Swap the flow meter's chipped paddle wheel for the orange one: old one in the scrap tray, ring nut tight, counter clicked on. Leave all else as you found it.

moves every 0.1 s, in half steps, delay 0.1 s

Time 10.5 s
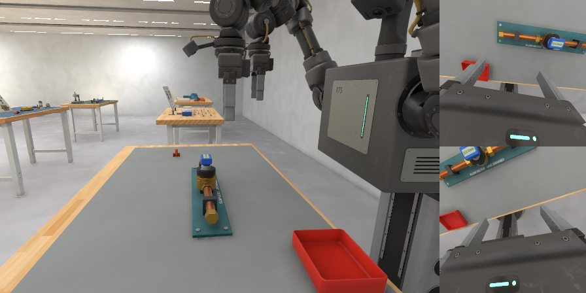C515 R528515452500600500500500600110e564429508 L504521391500600500499500600110e555428350

hold
L500496500
R500502500e493494500 L500490500e500490500
Re487486501 L500482500e500480500
Re481480499 L500474500e498472499
Re478476500 L500470500e498468499
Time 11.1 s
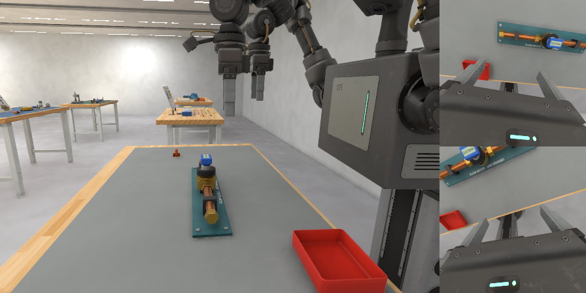C515 R528515452500600500500500600110e563427508 L504518391500600500499500600110e555426350

Re477472499 L500464500e500464500
Re475474497 L500464500e500464500
Re478474497 L500466500e500464500
Re481478496 L500470500e500468500
R500498500e485482497 L500476500e500476500
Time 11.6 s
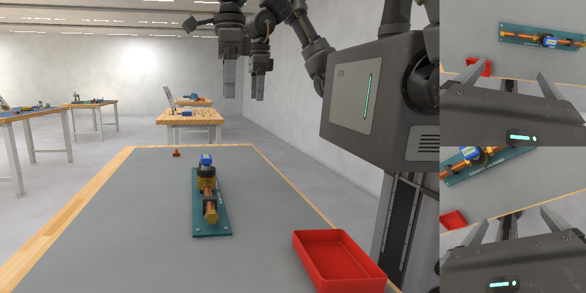C515 R528515452500600500500500600110e557420507 L504509391500600500499500600110e555416350

Re491490499 L500484500e500484500
Le500492500
hold
hold
hold
B499500504
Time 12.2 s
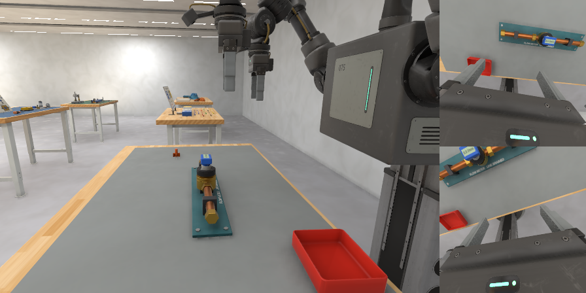C515 R528515453500600500500500600110e555418507 L503506391500600500499500600110e555413350

B496500515
L503498499 B492500531
L503498495 B489500546
R503498495 L505498493 B486499558
B484499565
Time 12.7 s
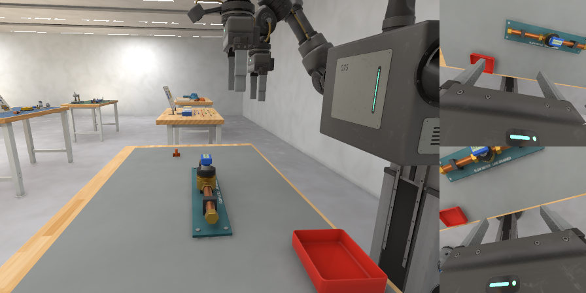C515 R528515445500600499491501600110e550418501 L509506382500600500491500600110e563413345

B483499569
B483499566
B484499562
B487499552
R500500500 B490499540
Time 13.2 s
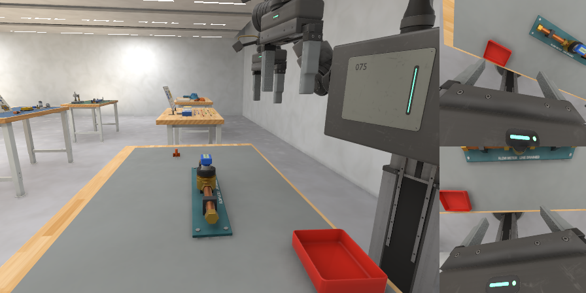C515 R532515423500600500467500594110e539418483 L529506357500600500467500594110e590413335

B494500525
hold
R497500505 L495500504
hold
hold
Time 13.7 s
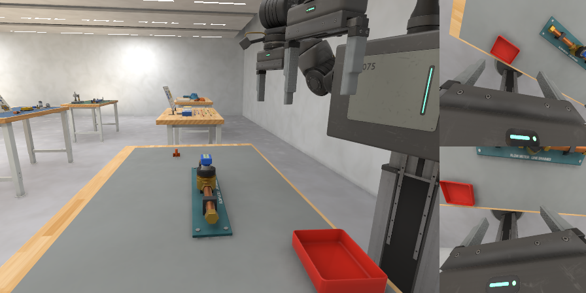C515 R534515416500600500459500591110e536418477 L536506350500600500459500591110e600413333

hold
R500500500500502500463
R486506503500514500500e481514504
R467514509500530500500e460530509
R445524513500550500500e442546513
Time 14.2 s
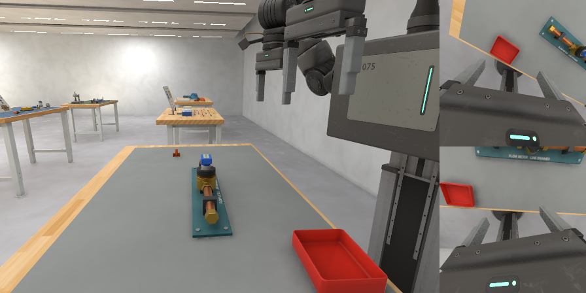C515 R533515417500600500463500593100e535419477 L536506350500600500459500591110e599413333

R430530517500566500500e445548513
R420538518500578500500e454542510
R416542520500582500500
R416546520502584501500e450554509
R415550521502586501500e447562510
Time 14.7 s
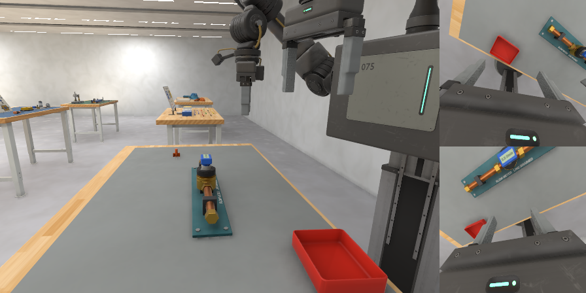C515 R514524421501600499522500597073e521430481 L536506350500600500459500591110e599413333

R419558519500586500500e450566509
R424564518499586502500e450572509
R435572516501586503500
R448576512501584503500
R467574506502572501500
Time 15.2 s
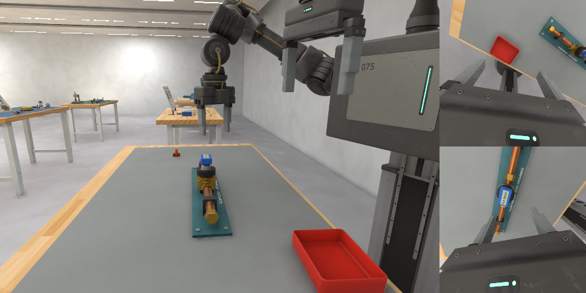C515 R494540426501600500585499552073e508448483 L536506350500600500459500591110e599413333

R482566502499558502500
R493554500499534502500
R500542500
R500534500
R500528500e487534501
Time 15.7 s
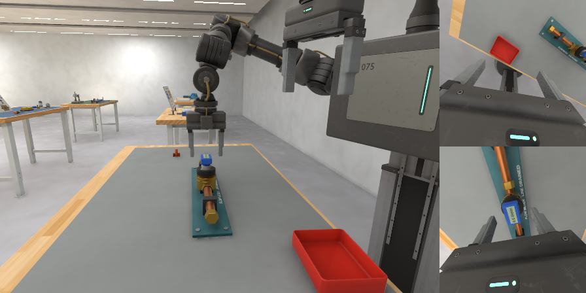C515 R489556427500600500599500511073e501460482 L536506350500600500459500591110e599413333

R500518500e491528503
Re496512502
hold
hold
hold
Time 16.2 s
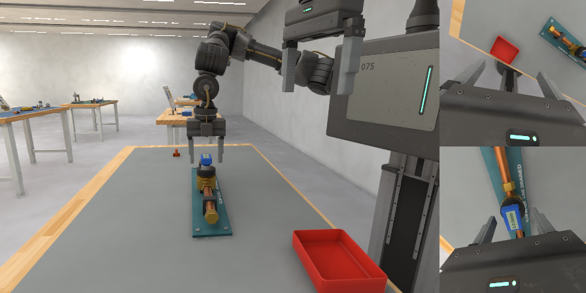C515 R489560428500600500599500512073e500465482 L536506350500600500459500591110e599412333

hold
R500500500500500500460
R500500500500500500460
R500498500500500500460
R501498498500500500460
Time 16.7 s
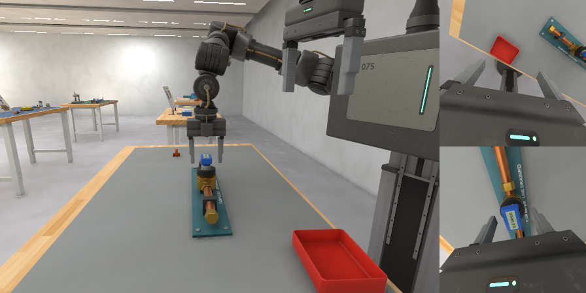C515 R489560427500600500599500512063e500465482 L536506350500600500459500591110e599412333

R501500498500500500473
hold
hold
hold
hold
